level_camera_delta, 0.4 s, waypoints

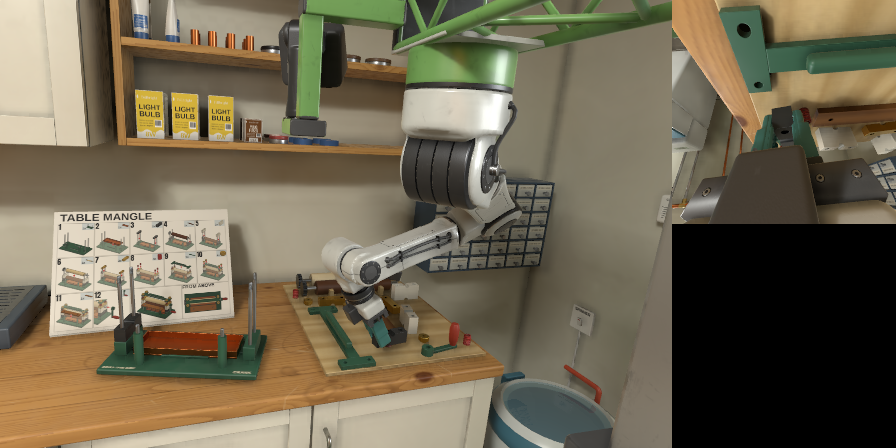R 127 465 870, 42 88 21, -43 0 90, 24. Base. Camera 1423, 1 23 97, 100 -6 0

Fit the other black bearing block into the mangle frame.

R390409547500455499489 B500500500
